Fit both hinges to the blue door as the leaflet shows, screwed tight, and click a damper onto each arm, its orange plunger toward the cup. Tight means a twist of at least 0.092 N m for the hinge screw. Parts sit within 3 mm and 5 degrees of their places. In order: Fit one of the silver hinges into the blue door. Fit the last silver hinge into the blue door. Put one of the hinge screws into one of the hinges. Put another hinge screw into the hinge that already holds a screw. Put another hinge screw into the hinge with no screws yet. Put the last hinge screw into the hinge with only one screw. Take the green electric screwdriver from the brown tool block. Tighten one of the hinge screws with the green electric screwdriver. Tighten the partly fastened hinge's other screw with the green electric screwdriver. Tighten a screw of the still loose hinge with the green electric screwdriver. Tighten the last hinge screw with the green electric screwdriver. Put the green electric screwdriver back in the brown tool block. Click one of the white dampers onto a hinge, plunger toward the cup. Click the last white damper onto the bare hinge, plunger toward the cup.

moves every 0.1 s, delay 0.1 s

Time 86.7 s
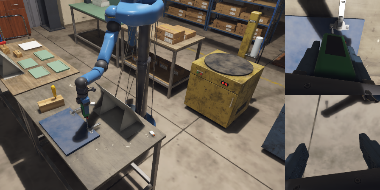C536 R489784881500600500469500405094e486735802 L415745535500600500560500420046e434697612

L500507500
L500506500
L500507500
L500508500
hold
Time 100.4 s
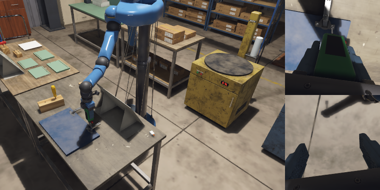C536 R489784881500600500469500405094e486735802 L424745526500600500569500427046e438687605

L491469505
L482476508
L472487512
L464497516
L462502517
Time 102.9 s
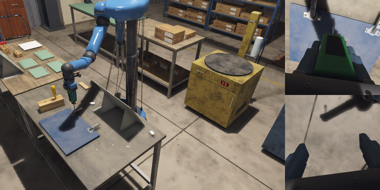C536 R445784913500600500476500403094e451735832 L387734561500600500574500433046e407691636

B529483509
B524486507
B517490505
B510494503
R502499499
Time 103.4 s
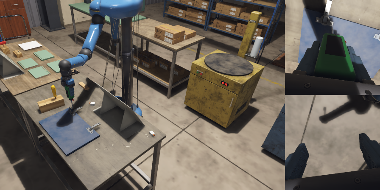C536 R429784924500600500479500402094e435735845 L381734570500600500576500435046e398691646

hold
hold
hold
hold
hold
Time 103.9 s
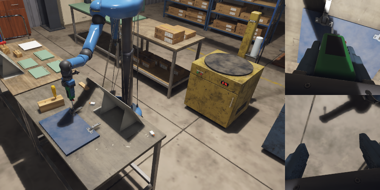C536 R430784923500600500479500402094e435735844 L382734569500600500576500435046e398691646

L497508502 B500500500
L495519502
L497523501
L499518499
L499510500
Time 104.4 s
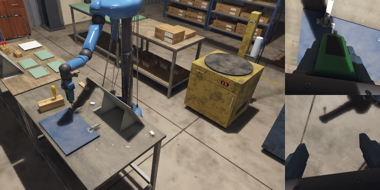C536 R430784923500600500479500402094e435735844 L380742570500600500576500435046e397693647

hold
hold
hold
hold
hold
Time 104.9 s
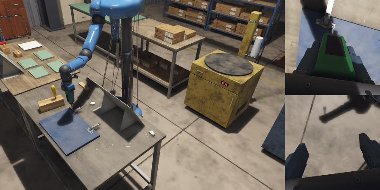C536 R430784923500600500479500402094e435735844 L380744570500600500576500435046e397693648

L501504500
L501508500
L501508501
L501506501
L501506501
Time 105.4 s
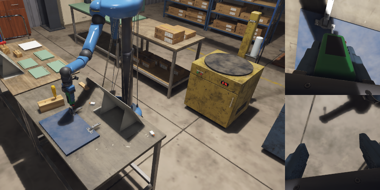C536 R430784923500600500479500402094e435735844 L380747570500600500576500435046e397693648

L500508500
L500509500
L500510500
hold
L500510500
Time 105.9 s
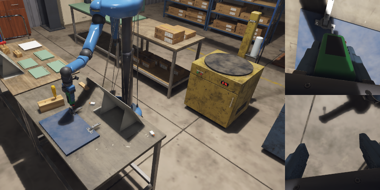C536 R430784924500600500479500402094e435735844 L380747570500600500576500435046e397693648

L500511500500500500500
hold
L500511500
L500511499
L500511499
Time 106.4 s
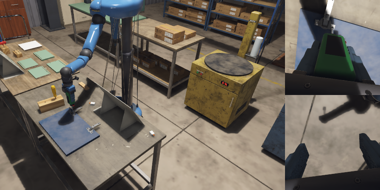C536 R430784924500600500479500402094e435735844 L380747570499600500576500435046e398693648

hold
L500511500
L500511500
L500511500
hold
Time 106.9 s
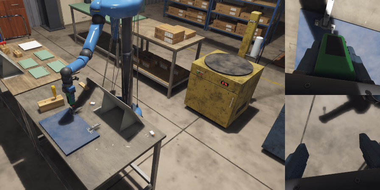C536 R430784924500600500479500402094e435735844 L380748570499600500576500435046e398693648

L500511499
L500511499
L500511500
L500511500
hold
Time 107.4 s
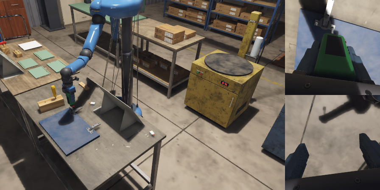C536 R430784924500600500479500402094e435735844 L380749570499600500576500435046e398693648

L500511499
L500511499
L500511500
L500511500
hold
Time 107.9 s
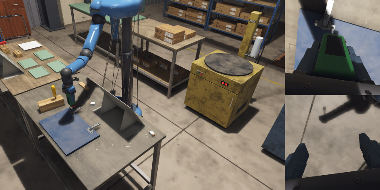C536 R430784924500600500479500402094e435735844 L380749570499600500576500435046e398693648

hold
hold
hold
hold
hold
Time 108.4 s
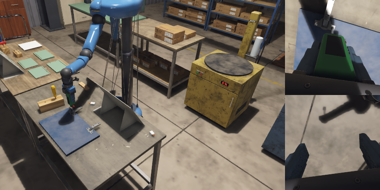C536 R430784924500600500479500402094e435735844 L380749570499600500577500436046e398693648

hold
L500510500
hold
hold
L500504500
L500500500
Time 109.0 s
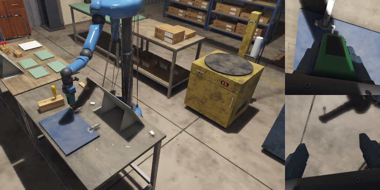C536 R430784924500600500479500402094e435735844 L380749570499600500577500437046e398693648

L500499500
hold
L500499500500499500500
L500499500500496500500
L500499500500496500500
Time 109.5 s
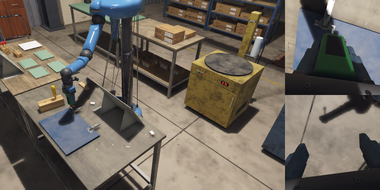C536 R430784923500600500479500402094e435735844 L380749570499600500578500438046e398694648

L500498500
L500495500
L500493500
L500494500
hold
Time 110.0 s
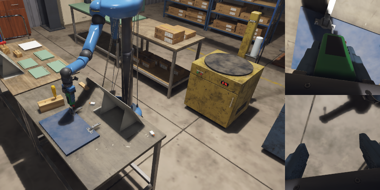C536 R430784923500600500479500402094e435735844 L380748570499600500580500440046e398694648

L501498501
hold
hold
L500488500
L499477501500502500500
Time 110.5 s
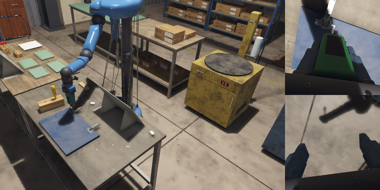C536 R430784923500600500479500402094e435735844 L380747570499600500580501440046e398694648

L494473506500504500500
L489478513500506500500
L483491519500508500500
L479505521500509500500
L484514516501507500500
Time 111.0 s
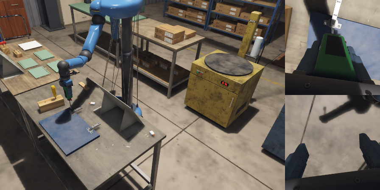C536 R430784923500600500479500402094e435735844 L373739577499600500572500431046e394699652

L492516508501505500500
L499510502500503501500
hold
hold
hold
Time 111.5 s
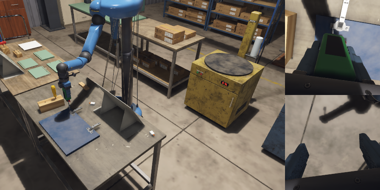C536 R430784923500600500479500402094e435735844 L371744579499600500568501427046e394701654

hold
hold
L499499500
hold
hold
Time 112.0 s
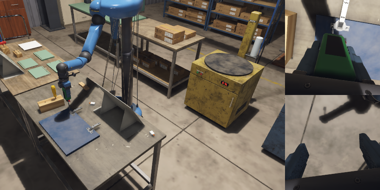C536 R430784923500600500479500402094e435735844 L371744579499600500568501427046e394701654

L500498501
hold
hold
L499503501500500499500
L499507501
L500508501
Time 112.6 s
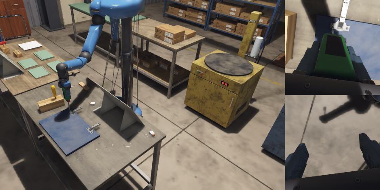C536 R430784923500600500479500402094e435735844 L371745579499600500569501427046e394701655

L500507501
L500506501500500500500
L500508501
L499509500
L499510500
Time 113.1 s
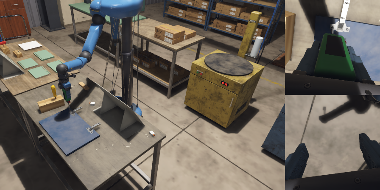C536 R430784924500600500479500402094e435735844 L371747580500600499569500427046e394702655

hold
L500510500
L500510500
L500510500
L500510500
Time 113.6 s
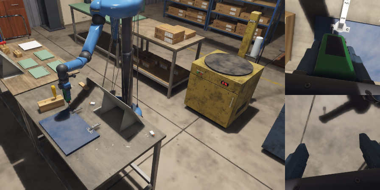C536 R430784924500600500479500402094e435735844 L371747580500600500569500427046e394701655

L500510500
L499510500
L499511500
hold
hold
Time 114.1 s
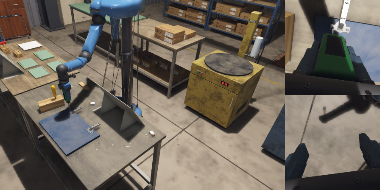C536 R430784924500600500479500402094e435735844 L371748580500600500569500427046e393701655

L500511500
hold
hold
L500511500
hold
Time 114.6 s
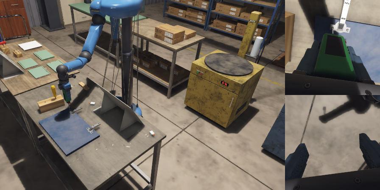C536 R430784924500600500479500402094e435735844 L371748580500600500569500427046e394702655

hold
L500511500
hold
hold
L499511500
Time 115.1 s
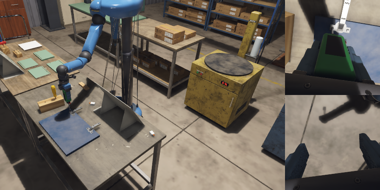C536 R430784924500600500479500402094e435735844 L371749580500600500569500427046e394702655

hold
hold
L500510500
hold
hold
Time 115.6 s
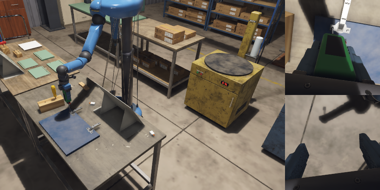C536 R430784924500600500479500402094e435735844 L371749580500600500569500428046e394702655

hold
hold
hold
hold
L499504500
L499500500
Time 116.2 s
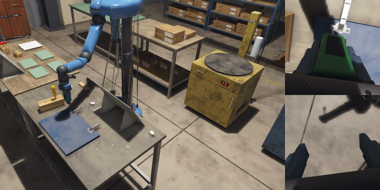C536 R430784924500600500479500402094e435735844 L371749580500600500570500428046e394702655

L500499500
hold
L500498501500499500500
L500498501500496500500
L500498501500496500500
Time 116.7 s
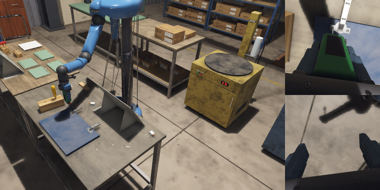C536 R430784923500600500479500402094e435735844 L371749579500600500571500430046e394702655

hold
L500496501
L500493501
L500493500
hold
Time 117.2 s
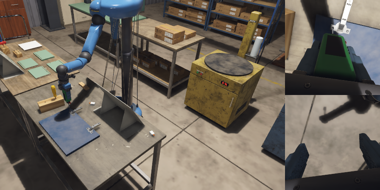C536 R430784923500600500479500402094e435735844 L371748580500600500573500432046e394702655

hold
hold
hold
L500489501
L499479501
L491474502500502500500
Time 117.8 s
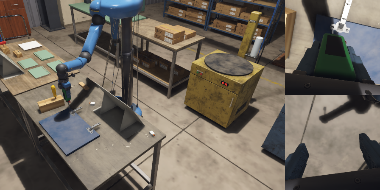C536 R430784923500600500479500402094e435735844 L371745580500600500573500432046e394702655

L480473505500503500500
L465476507500504500500
L453481508500504500500
L446486508500504500500
L444489509500505500500
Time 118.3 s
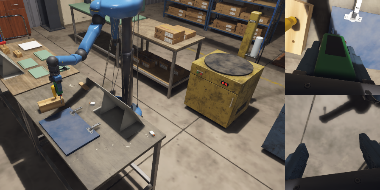C536 R430784923500600500479500402094e435735844 L353733583500600500568500427046e385696654

L444490510500505501500
L446491512499505501500
L452495515499505501500
L460500517500504501500
L474506514
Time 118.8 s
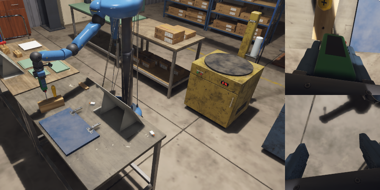C536 R430784923500600500479500402094e435735844 L324730589500600500561500421046e370685655

L487509508500501500500
L496507503500501500500
hold
hold
hold
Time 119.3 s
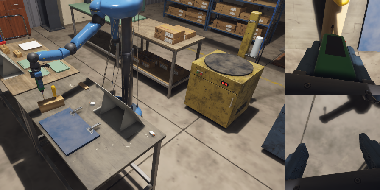C536 R430784923500600500479500402094e435735844 L319734592500600500560500420046e366685657

hold
hold
L500503500
L500508500
L500510500
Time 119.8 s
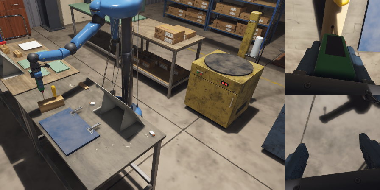C536 R430784923500600500479500402094e435735844 L319735592500600500560500420046e366685657

L500511500
L501515501
L501519501
L501525501
L500536500
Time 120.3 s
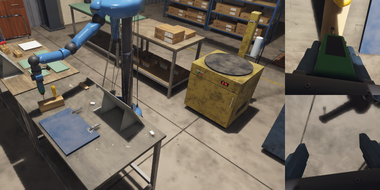C536 R430784924500600500479500402094e435735844 L319740593499600499560500420046e366684657

L499544499
L497528496
L499508498
hold
hold
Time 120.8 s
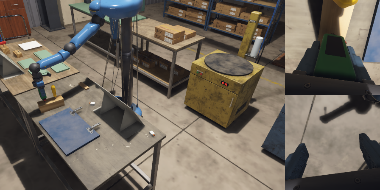C536 R429783923500600500479500402094e435735844 L319753592500600501560501420046e366684656

hold
L499500499500500499518
hold
L500500500
hold
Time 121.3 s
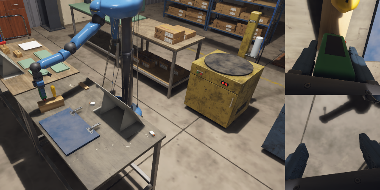C536 R430784923500600500479500402094e435735844 L319753592500600500560500420064e366684657

hold
hold
hold
hold
hold
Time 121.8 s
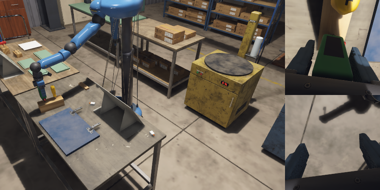C536 R430784924500600500479500402094e435735844 L319753593500600500560500420064e366684657

hold
hold
L501499500
hold
hold
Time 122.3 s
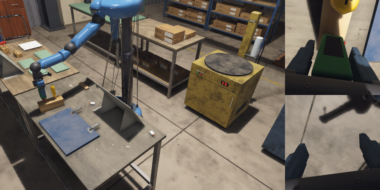C536 R430784923500600500479500402094e435735844 L319753592500600500560500420064e366684657

L500489500
L500475500
L500462500
L501456500
L502460500500498500500
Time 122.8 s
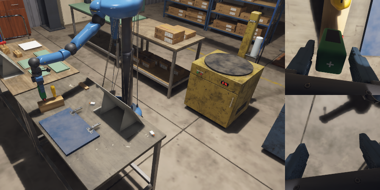C536 R430784923500600500479500402094e435735844 L319741592500600499560500420064e366686657

L505468498501494500496
L518478492501486500500
L534488487500477500491
L549500485500469500500
L558509486500464500495
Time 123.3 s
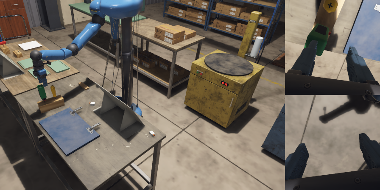C536 R430784923500600500479500402094e435735844 L330728588500600500579500439055e370686655

L560517493500462500500
L559522500500461500495
L556525506498462501500
L554527512497462502500
L553528518498462502500
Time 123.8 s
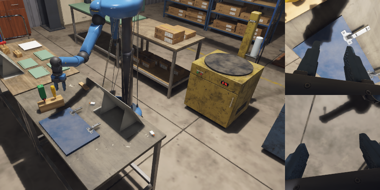C536 R430784923500600500479500402094e435735844 L362739587499600497600501507045e388703658

L552529521499462501500
L550531524500462501500
L548533527501461501500
L545534528503461500500
L543536529505462499500
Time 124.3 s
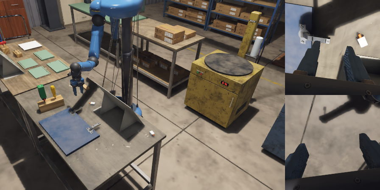C536 R430784923500600500479500402094e435735844 L390756600499600496569504573045e404722675

L537539526504464500500
L529539521502467500500
L518533513500475499500
L508524506500484499500
L502512502500492500500
